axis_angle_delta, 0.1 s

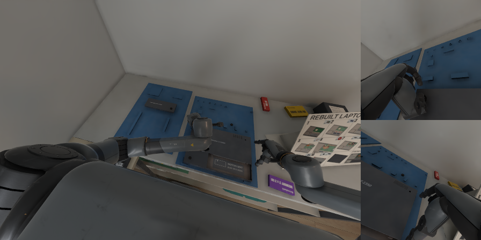R 402 -300 62, 3 12 -99, 99 -11 2, 69, tips 17 -13 122, 29 101 125, 6 44 75, -13 40 67. L 487 27 37, 8 -5 -100, -85 -53 -4, 8, tips 17 -29 105, 26 -64 109, 6 -43 75, -13 -40 66. Base. Head 15 57. Camera 114 19 642, 53 15 -83, 27 -96 0

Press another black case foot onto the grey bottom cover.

right position: 0.2 0.0 -0.1; rotation: -0.03 1.00 -0.01 0.2; gripper: 6.9; thumb: 0.0 0.0 0.0; index: 0.0 0.4 -0.2; middle: 0.0 0.0 0.0; ring: 0.0 0.0 0.0
left position: 0.2 0.1 -1.5; rotation: 0.72 0.62 0.32 0.6; gripper: 0.9; thumb: 0.0 0.1 0.2; index: 0.0 0.0 0.0; middle: 0.0 0.0 0.0; ring: 0.0 0.0 0.0
base: 0.0 0.0 0.0
head: 0.2 0.0
